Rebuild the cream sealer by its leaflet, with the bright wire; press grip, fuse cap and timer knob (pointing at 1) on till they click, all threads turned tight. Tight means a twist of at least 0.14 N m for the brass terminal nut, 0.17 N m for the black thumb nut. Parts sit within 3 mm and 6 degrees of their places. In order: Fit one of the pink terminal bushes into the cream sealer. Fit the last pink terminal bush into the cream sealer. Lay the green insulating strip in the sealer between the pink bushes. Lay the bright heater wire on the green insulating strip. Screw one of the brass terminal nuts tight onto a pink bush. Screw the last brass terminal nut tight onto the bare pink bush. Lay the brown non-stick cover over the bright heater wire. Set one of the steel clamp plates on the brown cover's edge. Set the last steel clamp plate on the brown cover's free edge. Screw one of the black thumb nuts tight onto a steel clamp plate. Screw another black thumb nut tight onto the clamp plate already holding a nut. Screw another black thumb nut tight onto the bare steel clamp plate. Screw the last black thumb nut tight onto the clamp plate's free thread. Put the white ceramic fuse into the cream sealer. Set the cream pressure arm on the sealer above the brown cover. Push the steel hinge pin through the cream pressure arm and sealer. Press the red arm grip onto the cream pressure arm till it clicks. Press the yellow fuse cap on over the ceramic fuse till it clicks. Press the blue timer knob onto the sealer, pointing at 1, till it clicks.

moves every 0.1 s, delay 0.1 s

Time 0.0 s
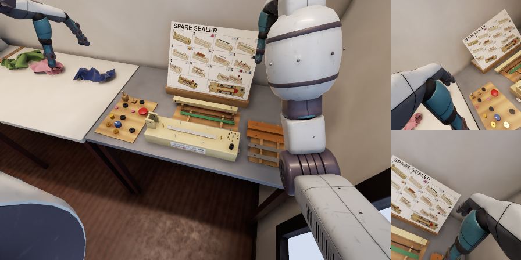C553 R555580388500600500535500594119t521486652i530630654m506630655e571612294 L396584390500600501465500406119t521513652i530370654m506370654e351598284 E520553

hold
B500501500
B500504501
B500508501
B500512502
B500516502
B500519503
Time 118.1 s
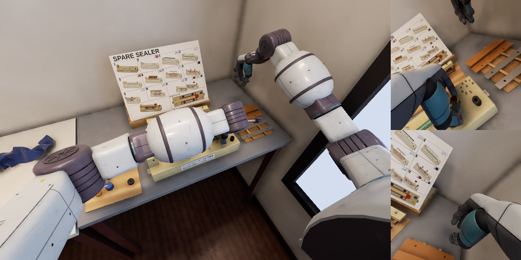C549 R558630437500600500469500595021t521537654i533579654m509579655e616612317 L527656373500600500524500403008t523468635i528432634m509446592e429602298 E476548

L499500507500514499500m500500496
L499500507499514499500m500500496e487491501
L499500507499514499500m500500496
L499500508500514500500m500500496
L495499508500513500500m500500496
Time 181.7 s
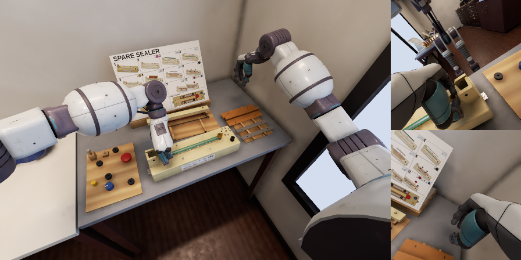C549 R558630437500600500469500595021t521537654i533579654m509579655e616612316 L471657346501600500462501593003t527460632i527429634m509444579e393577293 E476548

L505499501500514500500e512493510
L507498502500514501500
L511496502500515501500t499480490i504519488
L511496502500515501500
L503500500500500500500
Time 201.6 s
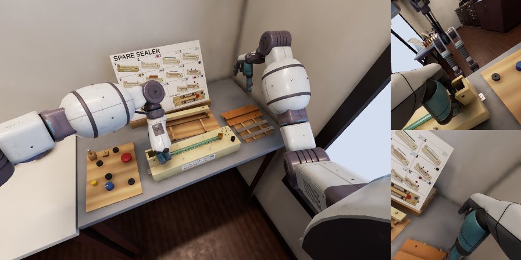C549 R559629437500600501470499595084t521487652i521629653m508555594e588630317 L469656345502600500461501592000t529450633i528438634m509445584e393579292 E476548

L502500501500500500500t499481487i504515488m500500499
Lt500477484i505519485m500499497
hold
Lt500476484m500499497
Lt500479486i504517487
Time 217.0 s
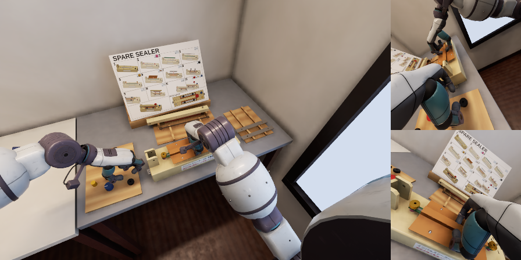C549 R499656358497600507467493594006t525539633i527575635m509556579e574662256 L438660328500600500414500449016t524467633i526416635m509446593e346576232 E476548

hold
hold
hold
R501500500t500505498i501493496m500500499
R502500499
hold
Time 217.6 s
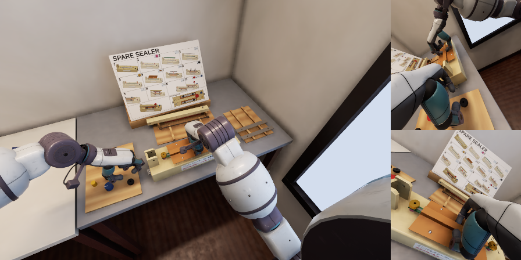C549 R499656358497600507467493594006t525539633i527575635m509556579e574662256 L438660328500600500414500449016t524467633i526416635m509446593e346575233 E476548

R501501499
R501502499
R500503500
hold
R500503500
R500503500
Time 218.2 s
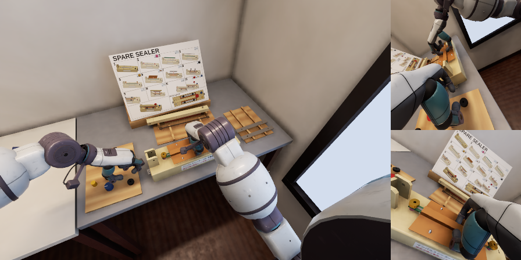C549 R499657358497600506467493594006t524540633i527575635m509556578e574662255 L438660328500600500414500449016t524467633i526416635m509446593e346576233 E476548

R500504500
R500504500
R500503500
R501502500
hold
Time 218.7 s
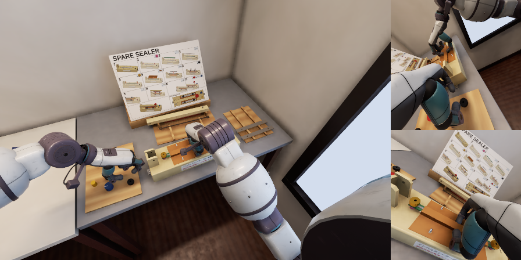C549 R499658358497600506467493594006t524540633i527575635m509556578e574662254 L438660328500600500414500449016t524467633i526416635m509446593e346575233 E476548

hold
Rt500503499i501495498
Rt500501500i500498500
Rt500499500i500501500
hold
R500501500t500499500
Rt500498500i500501500
Rt500497500i500502500
hold
Rt500497501
hold
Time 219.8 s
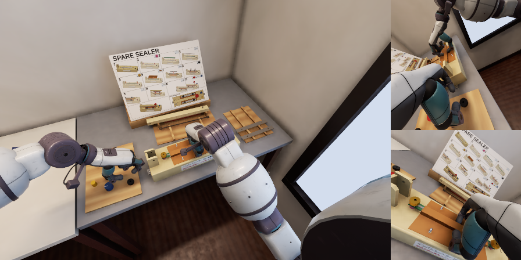C549 R499659358497600506467493594010t524536632i526579635m509556578e574662254 L438660328500600500414500449016t524467633i526416635m509446593e346576233 E476548

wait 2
R500499500
R500494500t500498501
R501486500
R503478502t500501500i500501500m500499505
R509474505m500499507
R520477512m500500507
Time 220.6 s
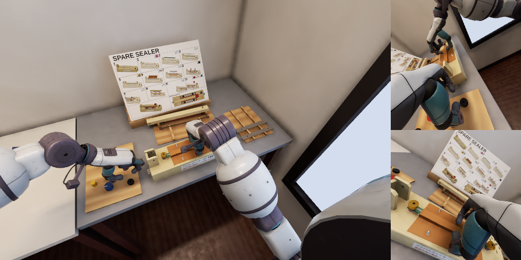C549 R500655358497600507467493594012t524534633i526579635m509556578e574662257 L438660328500600500414500449016t524467633i526416635m509446593e346575233 E476548

R532484519499500500500m500500508
R542493524498500501500m500500507
R547500526498500501500m500500506
R548503527498500501500m500500503
R548503527498500501500
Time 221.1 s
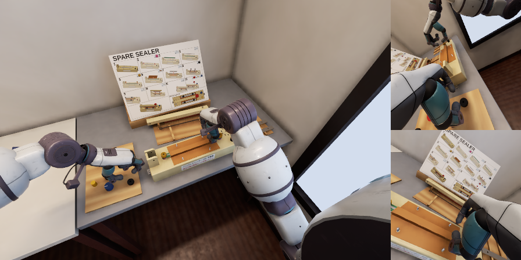C549 R516647367496600505467494594011t524536633i526579635m509555591e582659264 L438660328500600500414500449016t524467633i526416635m509446593e346576232 E476548

R548503527498500501500
R548503527498500501500
R549503528498500501500
R549503528498500501500e519489510
R548503527498500501500e518489511
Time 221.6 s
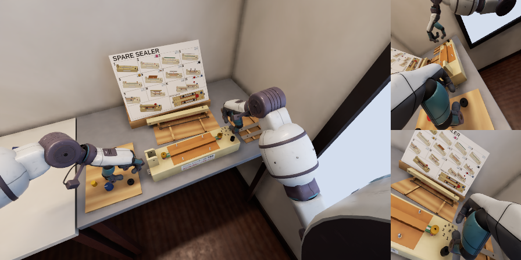C549 R540649380494600501466497594011t524536633i526579635m509555593e595654269 L438660328500600500414500449016t524467633i526416635m509446593e346575233 E476548

R547503526498500501500e518489512
R547503526498500501500e518488512
R545503526499500501500e516488512
R540506523499500501500e513489510
R533513518e510493506
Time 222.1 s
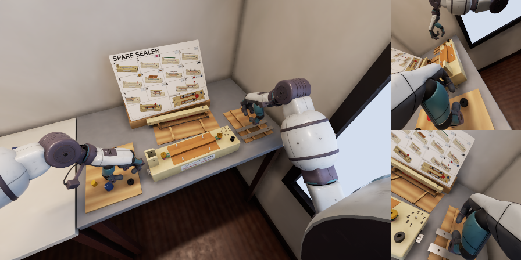C549 R562650392492600497466500594011t524536633i526579635m509555593e604648275 L438660328500600500414500449016t524467633i526416635m509446593e346575233 E476548

R523517513e505497501
R513520507
R505520503
R501515500
R500508500
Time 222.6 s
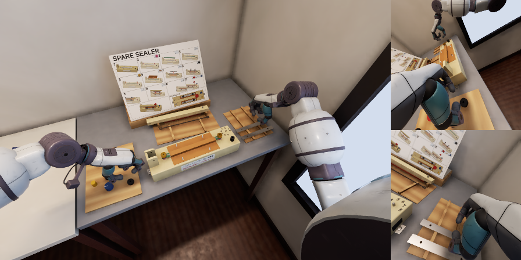C549 R574659399491600496466501594011t524536633i526580635m509555593e606647275 L438660329500600500414500449016t524467633i526416635m509446593e346576233 E476548

hold
hold
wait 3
R499500500
hold
R499500500
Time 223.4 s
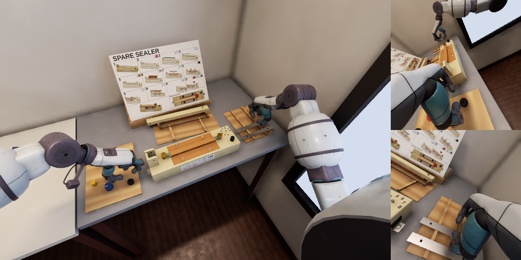C549 R574661400491600497466500594011t524536633i526580635m509555593e606647274 L438660329500600500414500449016t524467633i526416635m509446593e346576233 E476548

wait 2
R499501499
R497505498
R494509497
R494514497499499500500
R496517498
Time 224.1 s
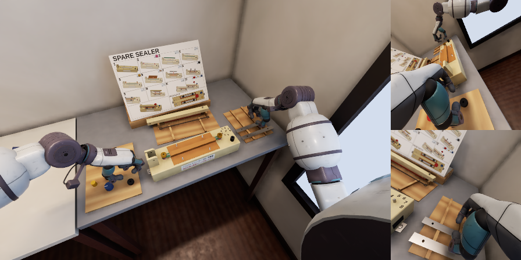C549 R573663399491600496466500594011t524536633i526580635m509555593e605648273 L438660329500600500414500449016t524467633i526416635m509446593e346576233 E476548

R499517500
R500514500
R500510500
R500508500
R500505500
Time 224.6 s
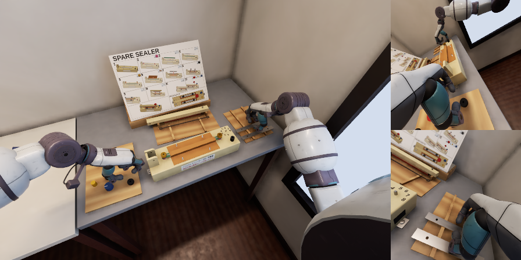C549 R572670398491600495465501594011t524536633i526580635m509555593e604649271 L438660329500600500414500449016t524467633i526416635m509446593e346576233 E476548

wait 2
R500499500
hold
Rt500503500i500497500
Rt500505500i500495500
hold
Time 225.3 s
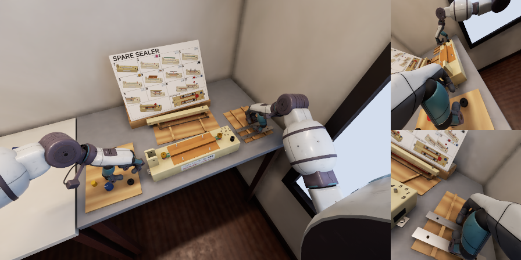C549 R572671398491600496465501594010t524536633i526579635m509555593e604649271 L438660329500600500414500449016t524467633i526416635m509446593e346576233 E476548

Ri500498500
Rt500502500i500501500
Rt500499499i500498499
Rt500500499i501496499m500500497
Rt500502498i501494498m500499496
R500497500
R500493500t501506498i501495498m500500496
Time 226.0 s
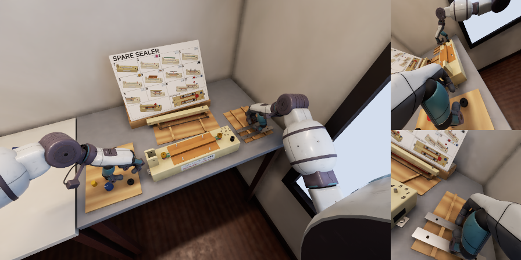C549 R572671398491600496465501594005t524539633i527574635m509554590e604649271 L438660329500600500414500449016t524467633i526416635m509446593e346576233 E476548

R500486500m500500496
R500480500m500500496
R500474500i501494498m500500496e501497508
R499468500
R496463499m500500496
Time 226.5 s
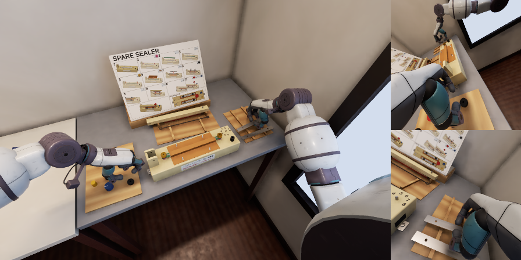C549 R572665398491600496465501594004t524539633i527574635m509554585e605648273 L438660329500600500414500449016t524467633i526416635m509446593e346576233 E476548

R491458497
R480463492499501501500m500501497
R465476485498501501500
R454490480
R450497479497501500500e478511500
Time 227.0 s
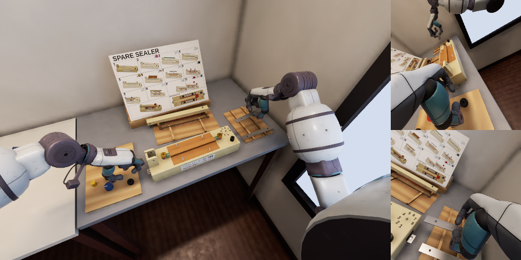C549 R564646395491599495466501594005t524539633i527574636m509555580e605646279 L438660329500600500414500449016t524467633i526416635m509446593e346576233 E476548

R450500479e476511499
R449502479497501501500e475511500
R450502479497501501500e476510499
R450502479497501501500e474509501
R450501479497500500500e473508501
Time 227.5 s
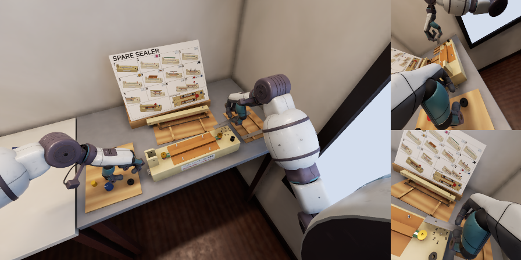C549 R539646384490599491468505595005t524539633i527574636m509555579e593651278 L438660328500600500414500449016t524467633i526416635m509446593e346576233 E476548

R449503478497500500500
R450502478497501501500
R451501479497501501500
R455501481
R459502483498500500500
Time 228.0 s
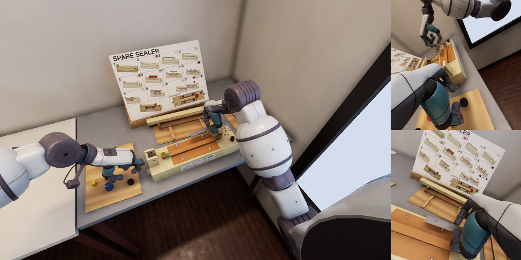C549 R514647374489599487469509595005t524539633i527574636m509555579e580655278 L438660329500600500414500449016t524467633i526416635m509446593e346576233 E476548

R465502485
R470502487
R478504491
R485506493
R493505497
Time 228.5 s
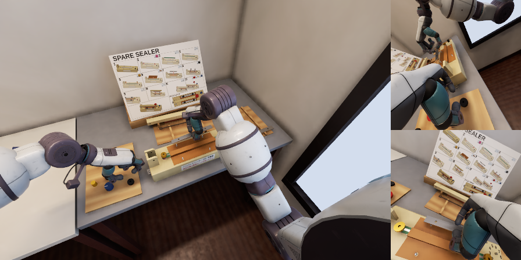C549 R497648367489598485469511594005t524539633i527574636m509555579e570657278 L438660329500600500414500449016t524467633i526416635m509446593e346576233 E476548

R497503498
hold
hold
hold
R500501500501500502500
R501503501503500506500
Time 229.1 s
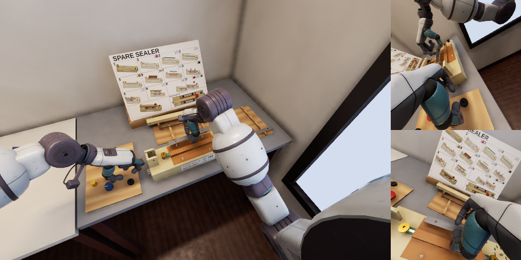C549 R495650366489598485469511594005t524539633i527574636m509555579e569658277 L438660329500600500414500449016t524467633i526416635m509446593e346576233 E476548

R502505500504500509500
R502506500505500510500
R502506500504500508500
R501507500
R500506500
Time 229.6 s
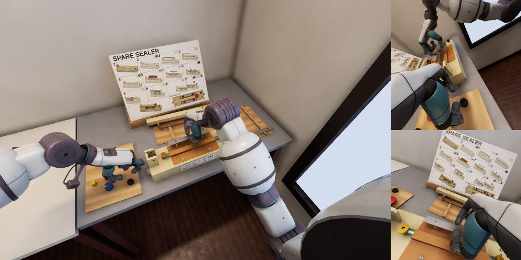C549 R495652366477597491468501595005t524539633i527574636m509555579e571660268 L438660329500600500414500449016t524467633i526416635m509446593e346576233 E476548

R499506500
R500505500
R500504500
R500504500
R500504500
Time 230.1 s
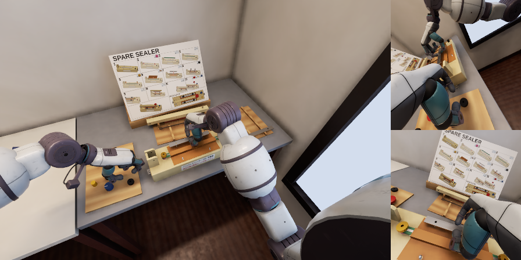C549 R495655366476597491468501595005t524539633i527574636m509555579e572661265 L438660329500600500414500449016t524467633i526416635m509446593e346576233 E476548

R500504500
hold
R500502500
hold
hold
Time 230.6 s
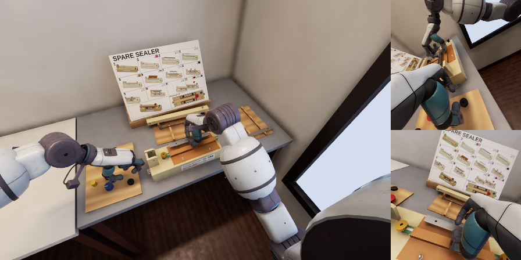C549 R495656366476597491468501595005t524539633i527574636m509555579e572661265 L438660329500600500414500449016t524467633i526416635m509446593e346576233 E476548

hold
hold
R500500500501499499500
R501500500501499497500
R500499499502500496500
R500499500502500496500
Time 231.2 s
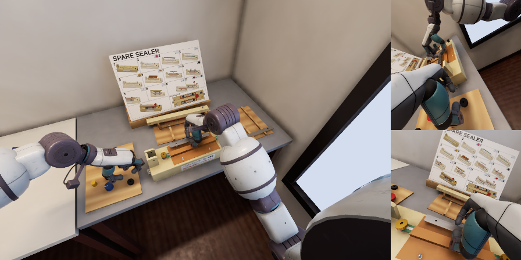C549 R495656366477597492468500595005t525539633i527574636m509555579e573661265 L438660329500600500414500449016t524467633i526416635m509446593e346576233 E476548

hold
hold
hold
R500500500
R500501500
R500502499
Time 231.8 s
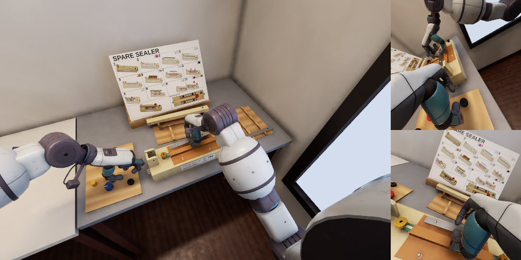C549 R495656366481598494467500595005t525539633i527574636m509555579e573661266 L438660329500600500414500449016t524467633i526416635m509446593e346576233 E476548

Rt502505498i501494496m500501499
R500503500
R500500500
hold
hold
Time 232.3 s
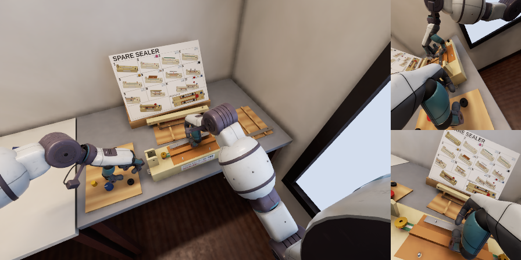C549 R495657366481598493467500595006t525539633i527574635m509556578e573661266 L438660329500600500414500449016t524467633i526416635m509446593e346576233 E476548

hold
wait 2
R499500500
hold
R498500499
R499500499500500501500
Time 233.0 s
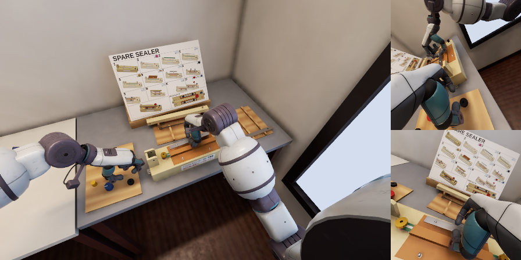C549 R495657366481598493467500595006t525539633i527574635m509556578e573661266 L438660329500600500414500449016t524467633i526416635m509446593e346576233 E476548

R500500500499500503500
R500500500499500504500
R500500500499500504500
R500500500499500503500
R500500500499500503500
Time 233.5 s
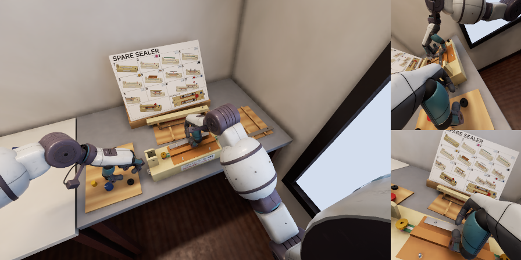C549 R495656366477597492467500594006t525539633i527574635m509556578e573661264 L438660329500600500414500449016t524467633i526416635m509446593e346576233 E476548

hold
hold
hold
R500500500
hold
R501500501
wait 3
Rt500503499i500497499
Rt500501500i500499500
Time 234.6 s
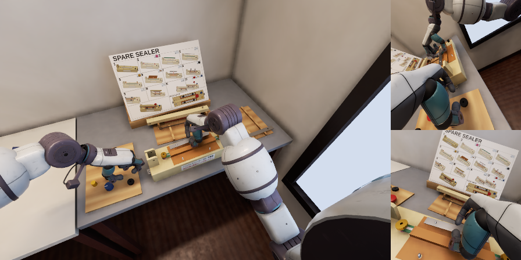C549 R495656366474596491467500594006t525539633i527573635m509556578e573661264 L438660329500600500414500449016t524467633i526416635m509446593e346576233 E476548

Rt500499500i500501500
hold
Rt500498500i500502500
Rt500497500i500503500m500500501
Rt500496500i499504500
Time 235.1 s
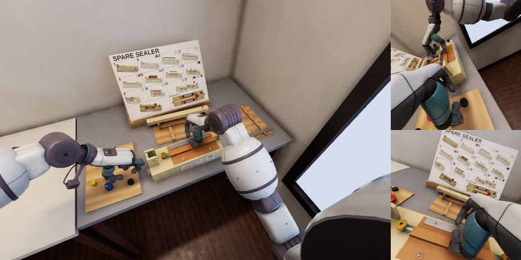C549 R495656366474596491467500594007t525538633i527575635m509556578e573661264 L438660329500600500414500449016t524467633i526416635m509446593e346576233 E476548

hold
Rt500497500i500502500
R500501500
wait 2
R500500500t499500501i499502500m500498514
Rt499502500m500496511
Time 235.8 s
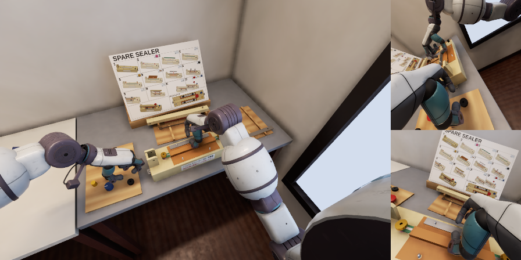C549 R495656366474596491467500594013t526534632i527579635m509556580e573661264 L438660329500600500414500449016t524467633i526416635m509446593e346576233 E476548

R500499500t498502500i499501500m500499510
R500499500
R500498500t499501501
R500497500m500501501
R500494500
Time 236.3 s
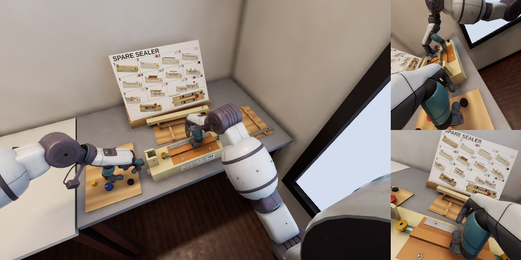C549 R495656366474596491467500594010t524536633i526580635m509554592e573661264 L438660329500600500414500449016t524467633i526416635m509446593e346576233 E476548

R500492500
R502489501
R506489502
R515490504
R524493506500499499500
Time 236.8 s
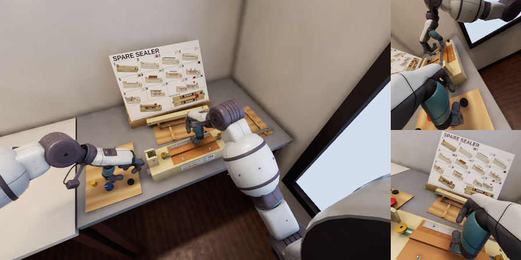C549 R497651367474596492467499595010t524537634i526580635m509554593e573660266 L438660329500600500414500449016t524467633i526416635m509446593e346576233 E476548

R534495509
R541496512500500498500
R546498513500500497500
R549498514501500497500
R551498514501499497500e529491500
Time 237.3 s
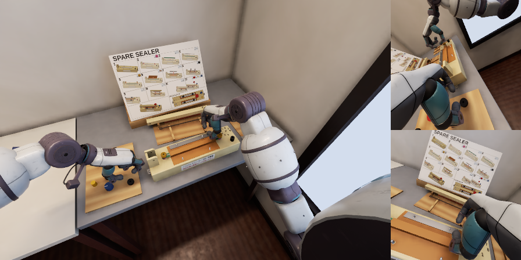C549 R516649372477597492467500594010t524537634i526580635m509554593e584657268 L438660329500600500414500449016t524467633i526416635m509446593e346576233 E476548

R552498514501500496500
R552498514501500496500
R552498513501500496500
R551498513501499496500
R551497514501499496500e525488501
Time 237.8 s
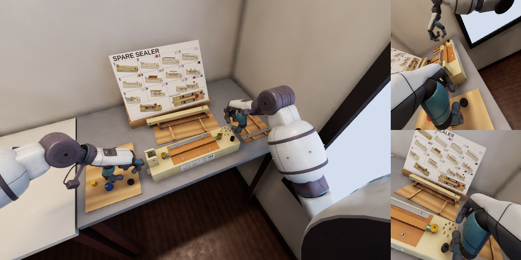C549 R539649378483598493466500594010t524537634i526580635m509554593e599652268 L438660329500600500414500449016t524467633i526416635m509446593e346576233 E476548

R551498514501500496500
R551498514501500497500
R550500514501500497500
R548502513501500497500
R540510510
